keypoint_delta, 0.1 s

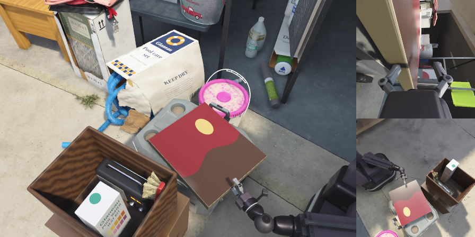R 225 1073 477, -49 9 87, -5 -100 7, 69. Camera 1577, -1 79 61, 100 1 0

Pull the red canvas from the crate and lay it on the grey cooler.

R496499526501502500501493500
